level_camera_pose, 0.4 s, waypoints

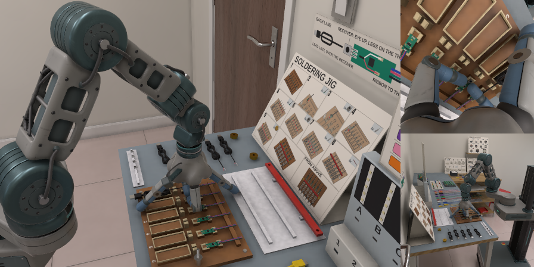R -39 650 695, -3 100 -1, -28 0 96, 8, tips 0 -13 128, 124 0 138, 0 14 128, -124 0 138. Base. Camera 1459, -1 53 85, 100 2 0
R490662424497600499472500596008t500500500i500500500m500500500r500500500 B500500500

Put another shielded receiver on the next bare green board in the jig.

R488655424496600499472500596008r500500501
